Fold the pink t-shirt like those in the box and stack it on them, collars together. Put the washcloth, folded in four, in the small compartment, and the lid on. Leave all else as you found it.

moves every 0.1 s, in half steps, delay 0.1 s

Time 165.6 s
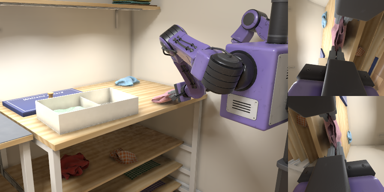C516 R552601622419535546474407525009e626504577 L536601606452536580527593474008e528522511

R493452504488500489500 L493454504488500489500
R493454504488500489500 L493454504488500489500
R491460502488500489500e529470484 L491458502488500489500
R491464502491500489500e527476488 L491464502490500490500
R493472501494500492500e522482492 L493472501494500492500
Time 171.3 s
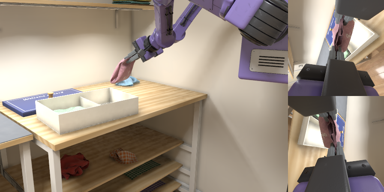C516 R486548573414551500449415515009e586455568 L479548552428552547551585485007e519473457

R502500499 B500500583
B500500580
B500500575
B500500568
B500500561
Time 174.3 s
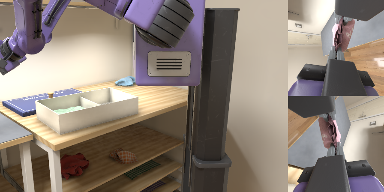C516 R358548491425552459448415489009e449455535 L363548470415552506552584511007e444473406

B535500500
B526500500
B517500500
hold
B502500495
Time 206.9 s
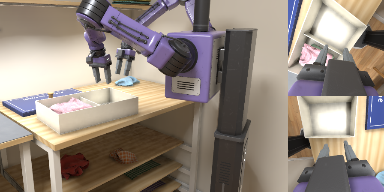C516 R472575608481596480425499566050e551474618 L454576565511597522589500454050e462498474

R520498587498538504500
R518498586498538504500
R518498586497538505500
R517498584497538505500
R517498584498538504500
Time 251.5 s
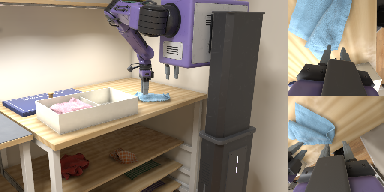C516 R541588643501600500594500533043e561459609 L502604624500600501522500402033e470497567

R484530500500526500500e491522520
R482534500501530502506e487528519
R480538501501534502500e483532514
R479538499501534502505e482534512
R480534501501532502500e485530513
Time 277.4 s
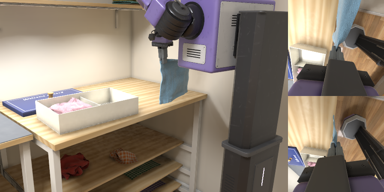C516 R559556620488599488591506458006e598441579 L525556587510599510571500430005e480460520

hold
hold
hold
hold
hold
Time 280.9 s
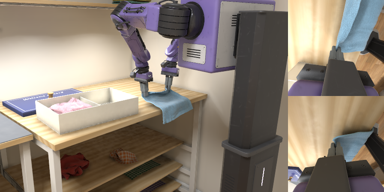C516 R535605647488598487591506458006e576488608 L502605613510599509571499430005e481501541

R460518543 L459516541
R464514538 L464514535
R472510528 L472510528
R478506521 L479506522
R487502513
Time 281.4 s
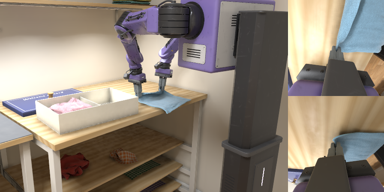C516 R527608655488598487591506458006e575502609 L494608621510599509571499430005e484511543

L494502505
hold
hold
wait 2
R500496500 L503494497498498501500
R502492499502498499500 L508488494
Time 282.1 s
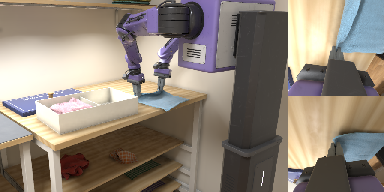C516 R526608656488598488591506458006e575505610 L492609622510599510571500430005e485513544

R502484499503494497500 L515482490497496503500
R502478499503490497500 L519478485497494503500
R502472499505488496500 L525474480495492504500e493464498
R505472496505486496500 L529470476497490505500
R506472495507486496500 L535470474495490507500
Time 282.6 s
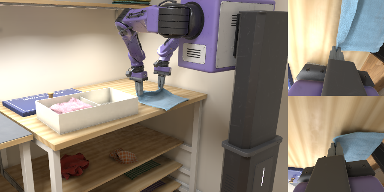C516 R526605656490599489593505464006e574502609 L496604620508599508574500433005e484507544

R508474494507486496500 L536472471494490505500
R514474489 L537476470
R523478481 L537478467
R533482473 L536482468
R539486468 L534486469
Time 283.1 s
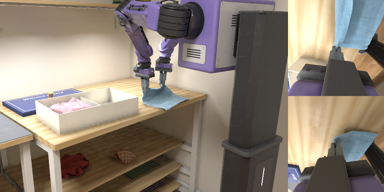C516 R529599654492599493595505471006e573493607 L504599613504600505577500436005e485498544

R540488467 L536490471e501472494
R542494466 L537494470e503476497
R542502466499498498500 L539502468e504482499
R539510466 L540510467e507488502
R537518467 L540518467
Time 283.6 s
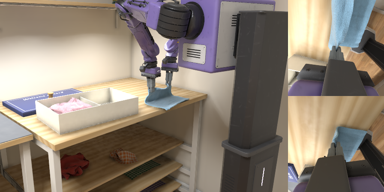C516 R538598647493599492596505471006e575482605 L512598607505600505577500436005e485491543

R539522468 L539522468
R539526468 L536526468
R537526470 L537528470
R536528471 L536530471
R533530473 L534530472
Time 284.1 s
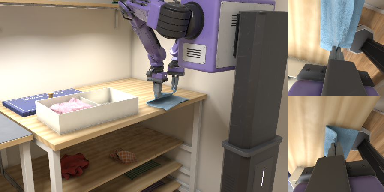C516 R546603640493599492596505471006e577479605 L520603600505600505577500436005e488490544

R529530476 L527530476
R524528478 L525528480
R517524483 L517524486
R511518488 L514518489
R508510494
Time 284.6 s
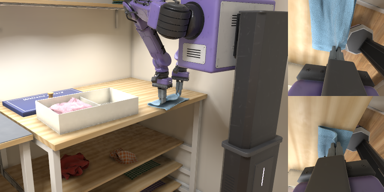C516 R551609635493599492596505471006e578480607 L526609596505600505577500436005e492491547

hold
hold
hold
R498502501 L502502499
R500504503 L503504497501498502500
R498508504 L506506495e501504502
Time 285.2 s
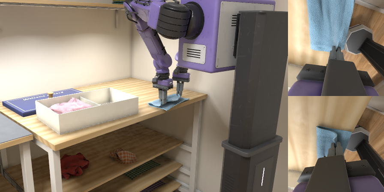C516 R552610635493599492596504471006e578481607 L527610595505600505577500436005e493491547

R498508507 L508508494e501506502
R498510507 L508508494e501506502
R496510508 L508510494e505504503
R497508505 L506508495e508500504
R498506504 L505506496
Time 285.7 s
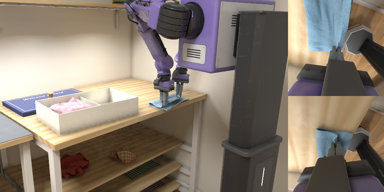C516 R551612636493599492596504471006e578483608 L528612594504600506577500437005e494492548

L503504497
hold
hold
hold
R507502499500500500514 L505500496500500500515
R515504496500500500529 L511500491500500500530
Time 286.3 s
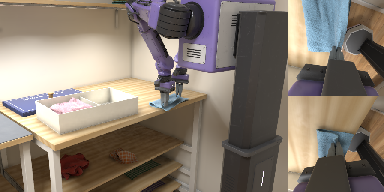C516 R551612637493599492596504471006e578484608 L529612594504600506577501437005e495492548

R521504494 L515498487
R521500494501500502510 L517498486500500500510
R518498493 L515496487
R516496495 L514496489
R515494493 L512494490
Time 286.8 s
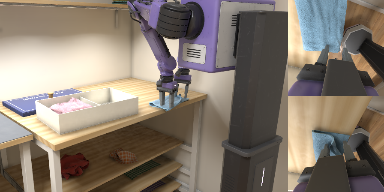C516 R555613636492599492596505471045e580483609 L531612592504600506577501437045e497491549

R515492496 L512492490
R510492497 L509492492
hold
R502498499
hold
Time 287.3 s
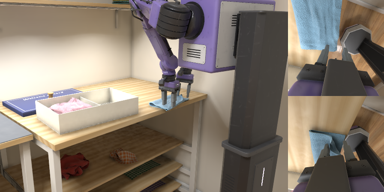C516 R557611635492599493596505471045e581481610 L534611590504600506577501437045e498489549

hold
hold
R502496499499498498500 L499498498
R504492499499496496503 L500496497
R507486499499492493500 L499492496
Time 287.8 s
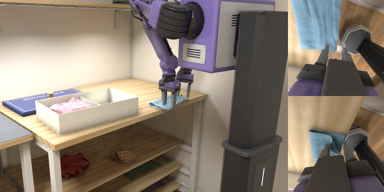C516 R557611635493599492596505472045e581481610 L534611590504600506577500437045e498489549

R510482500500490490503 L501488494
R512482498497486487500 L498482494
R514484499496484485500 L496478493
R516490500497484484500 L495476491
R517496502499486486500 L492474491
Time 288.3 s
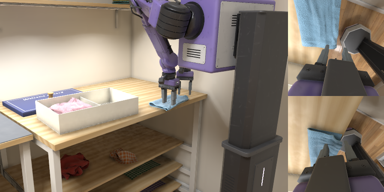C516 R559608635501600491598497479050e578479606 L533608589504600506577501437045e498486548

R516502500500488484500 L490474490
R516506500500490487500 L488474489
R512508498500492487500 L487474487e479480484
R508508501500494490500 L487474487e479482484
R504510499 L487474487
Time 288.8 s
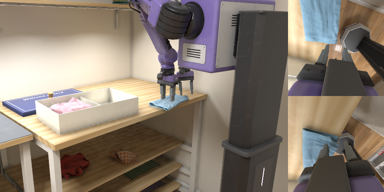C516 R563608635512599491598487488050e574481603 L531602586504600506577501437045e496481545

R503512500500498497500 L488474489
R502514499 L488474489
R502516499 L487474490
R502518499 L487476490
R500516500 L488480492
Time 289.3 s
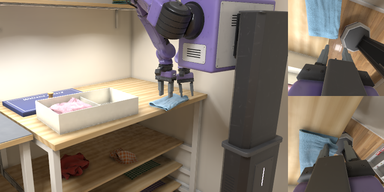C516 R563611635515598491598484490050e573483603 L528596584504600506577501437045e492476542

R500512500 L491484495
R500510500 L493490495
L496494498
hold
hold
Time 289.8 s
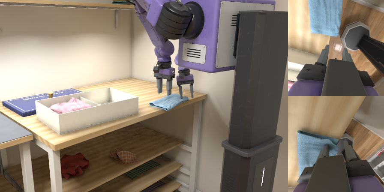C516 R563614635515598491598484490050e572486604 L527593583504600506577501437045e490473539

hold
R500496500501496502500 L494492492500498500500
R498488501501494504500 L485484481498496501500
R500476503502488506500 L473472467497492500500
R499468506504484507500 L463466455497488500500
R496468508503478510500 L452460441497482500500e470454444
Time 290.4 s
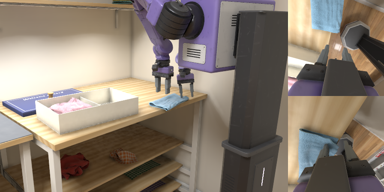C516 R563611635512599493599487494050e573484604 L524590579504600505579500439045e489471537

R494476508503472513496 L443458430496476501500e470448434
R489484509501466514500 L438460424494468502500e473448429
R485488513501462514500 L435462421494460502500e479448427
R481492515500460516500 L436466418494456502500e482450424
R480494516500458516496 L435468417496454501500e485454422
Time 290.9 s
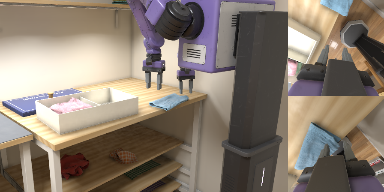C516 R561607637504600496598496517046e579478606 L512582564502600503591499458045e484460523

R478494518500458516500 L435472414496456501500e485458419
R480496516499460514500 L435474414495456504500e489462416
R480496516499460514500 L432476414494456502500e490468412
R483498514499460514497 L432476414494456502500e493472410
R488500510500460513500 L430476415496456501500e494476404
